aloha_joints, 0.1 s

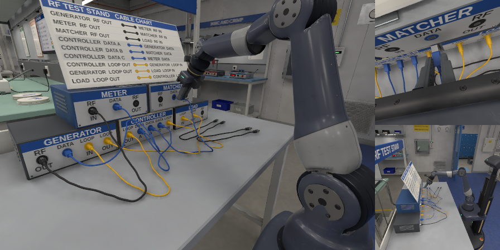R joints 19 29 65 12 55 -23, 639 -154 175, 54 0 -84, 0 -100 0, 14. Torso joints 377. Base. Camera 87 426 319, 63 -71 -33, -74 -67 2
[0.326, 0.502, 1.137, 0.215, 0.961, -0.397, 0.13, 0.377, 0.000, 0.000, 0.000]

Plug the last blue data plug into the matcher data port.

[0.322, 0.536, 1.084, 0.214, 0.990, -0.391, 0.06, 0.377, 0.000, 0.000, 0.000]
